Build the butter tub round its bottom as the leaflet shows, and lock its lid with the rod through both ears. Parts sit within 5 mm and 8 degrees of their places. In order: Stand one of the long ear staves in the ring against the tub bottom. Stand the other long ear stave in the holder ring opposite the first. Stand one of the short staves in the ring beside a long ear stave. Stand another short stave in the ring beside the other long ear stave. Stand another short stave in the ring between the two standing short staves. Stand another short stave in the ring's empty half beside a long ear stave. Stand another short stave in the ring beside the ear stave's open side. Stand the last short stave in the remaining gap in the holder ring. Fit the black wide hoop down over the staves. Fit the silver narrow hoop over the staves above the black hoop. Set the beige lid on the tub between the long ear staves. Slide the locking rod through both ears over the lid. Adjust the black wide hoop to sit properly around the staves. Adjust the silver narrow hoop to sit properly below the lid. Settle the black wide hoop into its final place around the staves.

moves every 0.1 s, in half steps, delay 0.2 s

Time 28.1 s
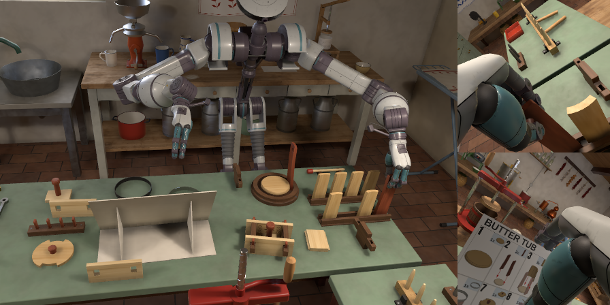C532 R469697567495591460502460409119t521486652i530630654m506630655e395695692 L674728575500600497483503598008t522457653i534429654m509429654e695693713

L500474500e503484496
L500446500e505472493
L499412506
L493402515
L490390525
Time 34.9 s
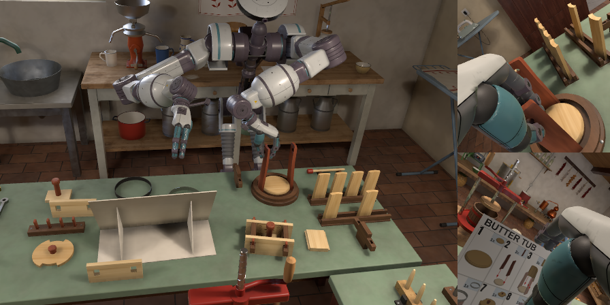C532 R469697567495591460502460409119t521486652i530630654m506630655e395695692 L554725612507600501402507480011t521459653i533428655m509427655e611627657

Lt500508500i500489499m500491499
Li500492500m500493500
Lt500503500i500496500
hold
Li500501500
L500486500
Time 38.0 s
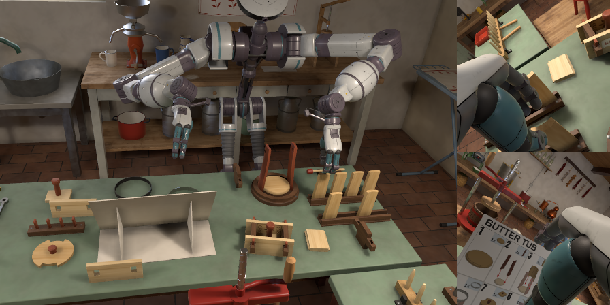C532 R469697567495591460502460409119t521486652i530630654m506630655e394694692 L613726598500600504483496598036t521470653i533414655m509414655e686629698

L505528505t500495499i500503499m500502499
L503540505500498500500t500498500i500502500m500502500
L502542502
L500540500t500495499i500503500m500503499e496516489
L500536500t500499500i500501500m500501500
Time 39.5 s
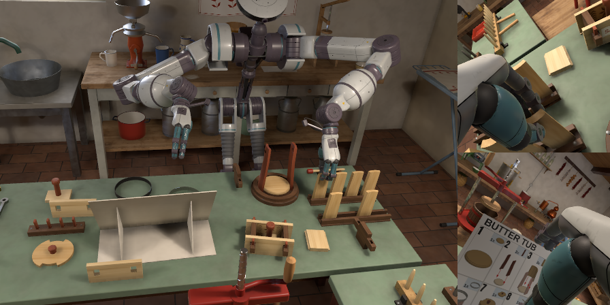C532 R469697567495591460502460409119t521486652i530630654m506630655e394695692 L614737598500600504482496598011t522459654i534427655m509427655e686635696

Lt502481494i498508497m499507496
Lt503475491i498511496m499510495
Lm499510495
Lt502477492i498512496m499512495
hold
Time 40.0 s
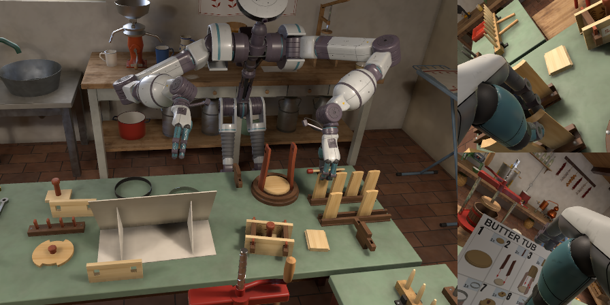C532 R469697567495591460502460409119t521486652i530630654m506630655e394695692 L614737598500600504482496598008t522457653i533428655m509429655e686635696

hold
L500476500
L498454500502502500500
L492452501500518500500e505474515
L483472505500534500500e508484514
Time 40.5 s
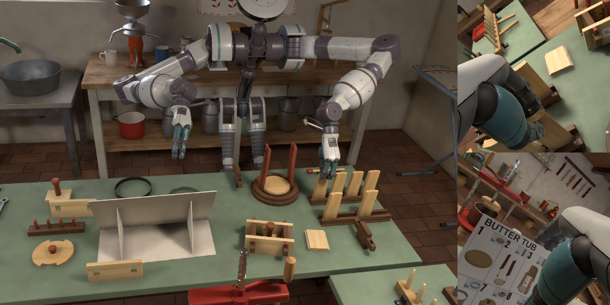C532 R469697567495591460502460409119t521486652i530630654m506630655e394695692 L614733598499600504482496598007t521457653i533429655m509429655e686633697

L477488506500548500500e508494512
L475494504500556500500e508500510
L473498501500560500500e514520511
L473496501500560502500e513530506
L473498503502558502500
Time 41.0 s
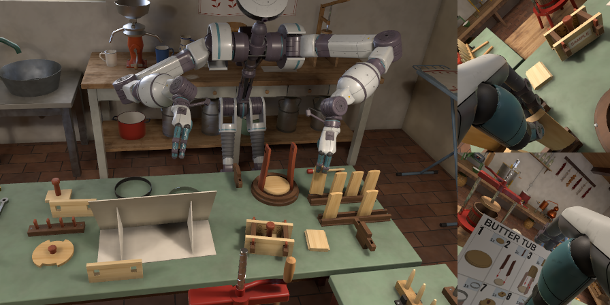C532 R469697567495591460502460409119t521486652i530630654m506630655e395695692 L608729599502600504522496597007t521457653i533429655m509429655e688632700

L473492501500558502500
L471498501500558500500
L471498501500560500500
L472496499500560502500
L473498501502560502500e492546478
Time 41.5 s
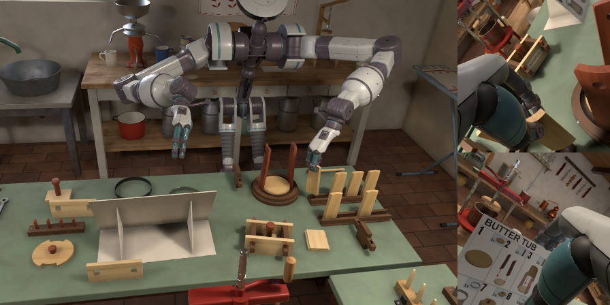C532 R469697567495591460502460409119t521486652i530630654m506630655e395695692 L601728600504600503567495574007t521457653i533429655m509429655e688638699

L473498501502558500500e483540471
L471498501502558500500e478542466
L469498501502558500500e472538463
L469500501502560500500
L471496501500560500500
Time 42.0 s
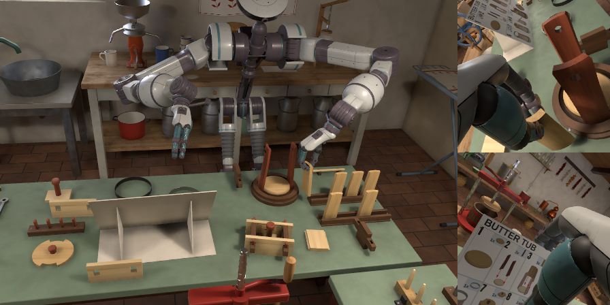C532 R469697567494591460502460408119t521486652i530630654m506630655e395695692 L594727600504600501595496532007t521457653i533429655m509429655e685649692

L471500505500558500500
L471500505502558498500e455520456
L470500507502558498500e449510453
L470498507502558498500e447506454
L472498509500558498500e448506459
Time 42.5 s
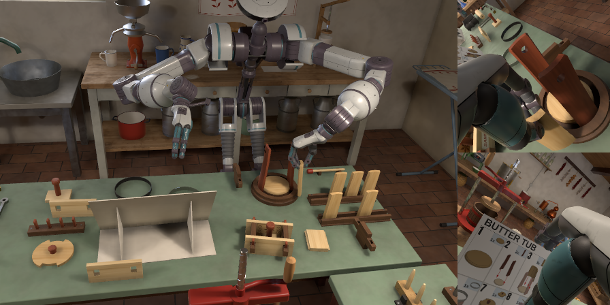C532 R469697567494591460502460408119t521486652i530630654m506630655e395695692 L587727601504600499598496481007t521457653i533429655m509429655e675655681

L474500512500560498500e446506458
L476502512500558498500e446506460
L478502510503550496500e449504465
L482498509501540496500e460500473
L489502506500524498500e476500484
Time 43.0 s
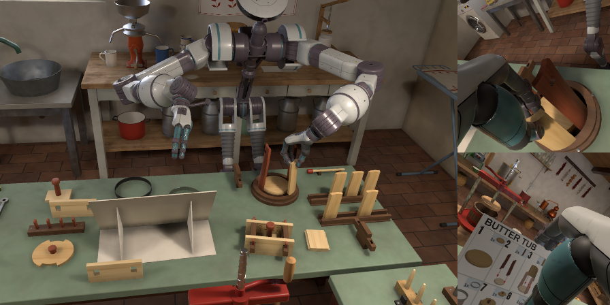C532 R469697567494591460502460409119t521486652i530630654m506630655e395695692 L582727603502600497580496440007t521457653i533429655m509429655e665657674

L496500501500510498500
L500498500
hold
hold
L502502502500496500500
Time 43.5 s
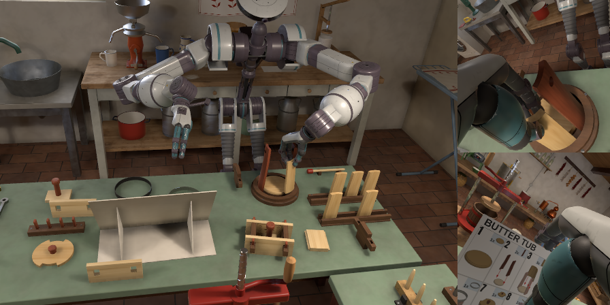C532 R469696567495591460502460409119t521486652i530630654m506630655e395695692 L580727604503600497570496429007t521457653i533429655m509429655e659657670

L501504504502492500500
L503506509502488500500
L501506508502486500500
L502508511502486500500
L501508508502486500500
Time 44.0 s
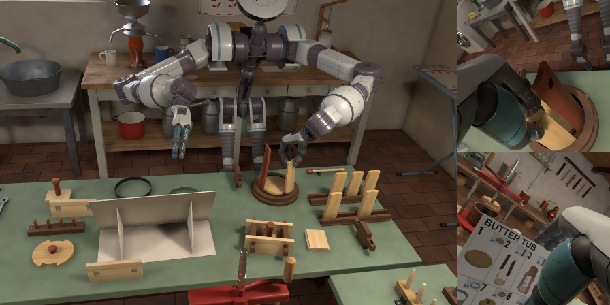C532 R469697567495591460502460409119t521486652i530630654m506630655e394695692 L580728605503600498574496433007t521457653i533429655m509429655e661657671

L502508511502486500500
L501508508502486502500
L501510504
L500512500
L500512500e496500497
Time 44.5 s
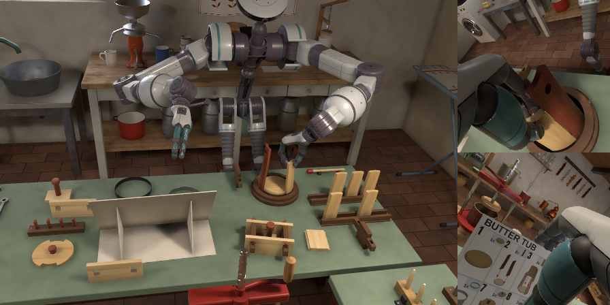C532 R469696567495591460502460409119t521486652i530630654m506630655e394695692 L580730608503600500582498442007t521457653i533429655m509429655e665659674

L500512500
L504510501500498500500
L506514501
L506512499500496500500
L502510498
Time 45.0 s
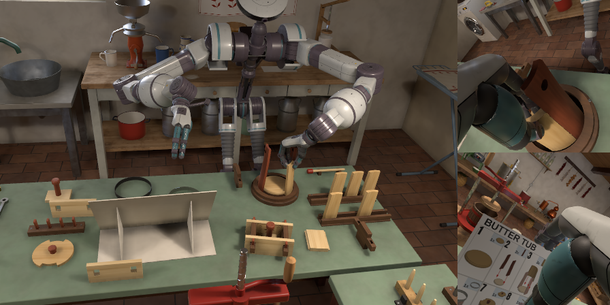C532 R469697567495591460502460409119t521486652i530630654m506630655e394695692 L580733608503600501582498443007t521457653i533429655m509429655e665660674

L502512498
L500512500
L500500500
hold
hold
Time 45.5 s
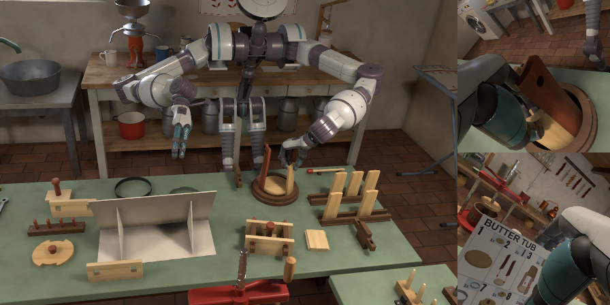C532 R469696568495591460502460409119t521486652i530630654m506630655e394695692 L581734608503600500583498444007t521457653i533429655m509429655e666661674

hold
hold
hold
Lt501486496i499507498m499507497
Lt500498500i500501500m500501500
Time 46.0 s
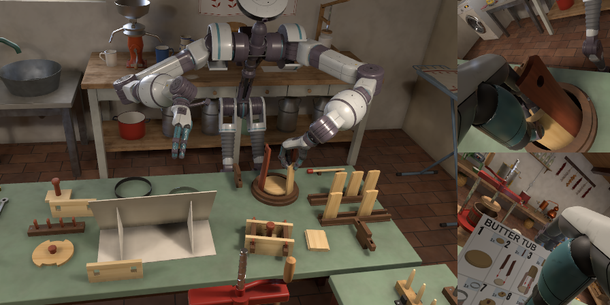C532 R469696567495591460502460409119t521486652i530630654m506630655e394695692 L581734607503600500583498444008t521457653i533429655m509429655e666661674

Lt500501500i500499500m500499500
hold
Lt500500499i500499499m500499499
Lt500500499i500499500m500499500
Lt500504500i500496500m500496500
Lt500508500i500491500m500490500
Lm500491500
Lt500503500i500495500m500495500
hold
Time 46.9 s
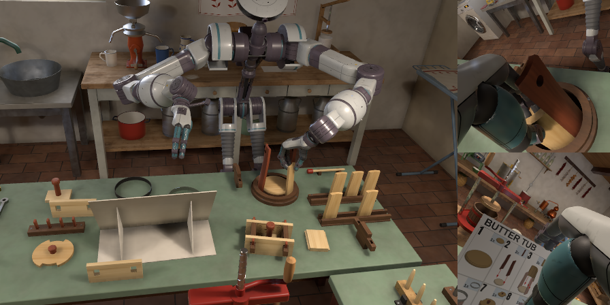C532 R469697567495591460502460409119t521486652i530630654m506630655e394695692 L581734607503600500583498444022t521464653i533421655m509421655e666661674

hold
L500490500
L500468500
L501450494500494500500
L505452485500476500500e514472511
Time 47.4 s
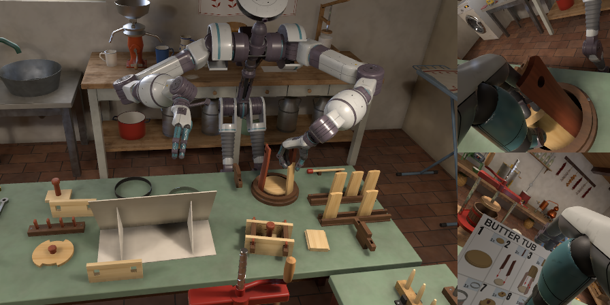C532 R469697567495591460502460409119t521486652i530630654m506630655e394695692 L581733607503600500583498444027t521466653i533418655m509418655e666661674

L512464476500460500500e522474516
L520472467500448500500e528476523
L527476462500444500500e534482528
L531482463500440502500e535480531
L533488463498440502500t500501500m500499500
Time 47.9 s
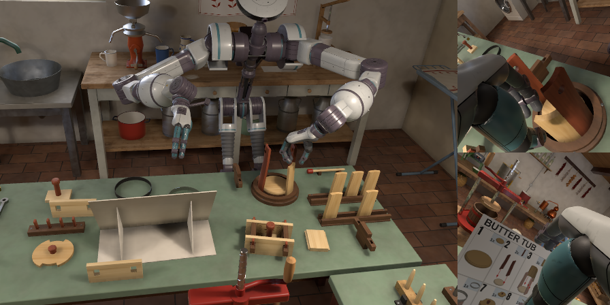C532 R469696567495591459502459409119t521486652i530630654m506630655e394695692 L584722601504600502597497475027t521465653i533418655m509418655e671654679

L537486462498442502500
L536496466498442500500i500499500
L539498464498442500500t500501500e529476529
L539498464498440500500t500501500m500499500e525466529
L538502466498442500500i500499500e520468524
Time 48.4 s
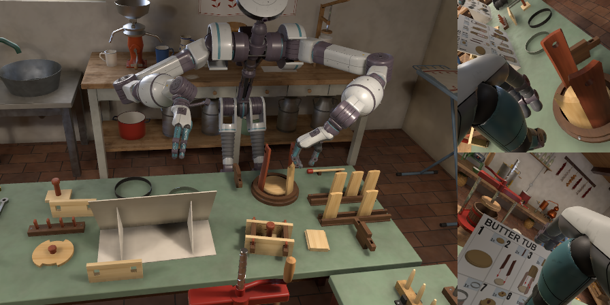C532 R469697567495591460502460409119t521486652i530630654m506630655e394695692 L592720593503600503598497520028t521466653i533418655m509418655e677651684

L536502466498442500500t500501500m500499500e515466521
L538504466498442500500t500501500e511464518
L537504464498440500500i500499500m500499500e504452515
L539508464498442500500t500501500e496448510
L536508466498442500500t500502500i500498500m500499500e487446502
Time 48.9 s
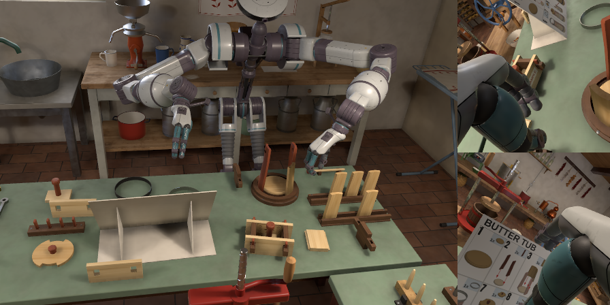C532 R469697567495591460502460409119t521486652i530630654m506630655e394695692 L603721583502600505572496569030t521467653i533417655m509416655e681640690

L536508466498442498500
L534510465498442498500m500499500
Re500500500 L537510464498442498500e484484489
L535512463498442498500t500501500i500499500m500499500e484494487
L537514464498440498500e485508483
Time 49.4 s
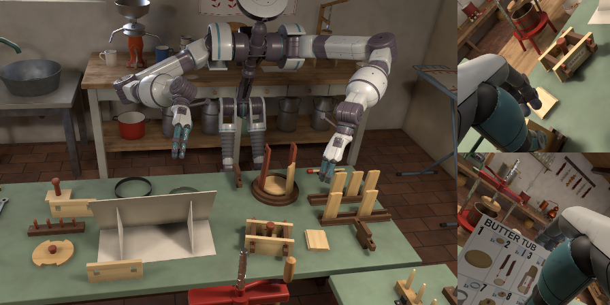C532 R469697567495591460502460409119t521486652i530630654m506630655e395695692 L611723575500600505530495595034t521469653i533415655m509415655e677630689

L532512465498444498500m500499500e483512481
L528514470500450498500e480516476
L521506475498464498500
L510508488498480498500
hold
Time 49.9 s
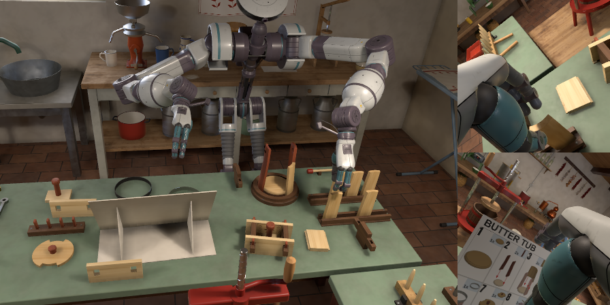C532 R469696567494591460502460409119t521486652i530630654m506630655e394694692 L619725567498600505486495599035t521470653i533414655m509414655e673633684

hold
hold
hold
hold
L500516500i500501500m500501500
L500530500502498500500t501495499i500503499m500503499
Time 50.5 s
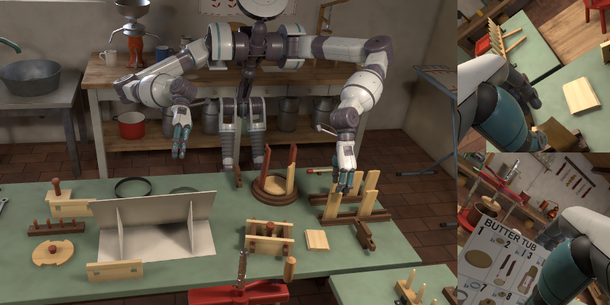C532 R469697567495591460502460409119t521486652i530630654m506630655e394694692 L619726566499600504483496598035t521470653i533414655m509414655e673633684

L500542500t500499500i500502500m500502500
L500540498t500496500i500504500m500504500
L500540500t500496499m500502499e497516493
L500536500t500501500i500501500m500501500e495512493
L500520500t500499501i500503500m500504500
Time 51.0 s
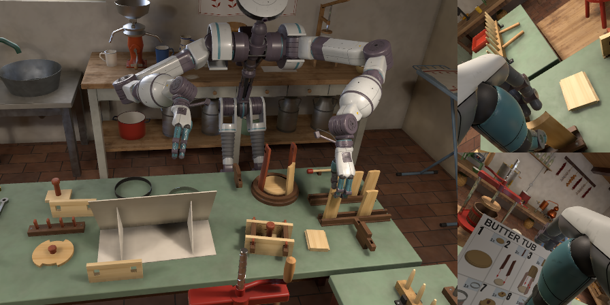C532 R469697567495591460502460409119t521486652i530630654m506630655e394695692 L619735566499600505482495598028t521466653i533418655m509418654e672638682

L500506500t500498501i500505500
Lm500505500
Lt500495500i500506500m500505500
Lt500495500i500506500m500505500
Lt500495500i500506500m500505500
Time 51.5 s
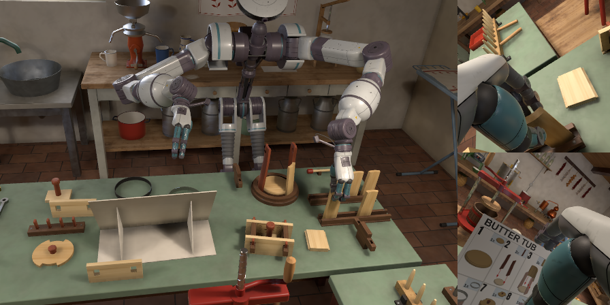C532 R469697567495591460502460409119t521486652i530630654m506630655e394695692 L619738566499600505482495598021t521464653i533423655m509422655e672638681

Lt500495500i500506500m500505500
Lt500495500i500506500m500505500
Lt500498499i500502499m500501499
Lt501489497i499505498m499504498
Lt502480493i498508496m499507496
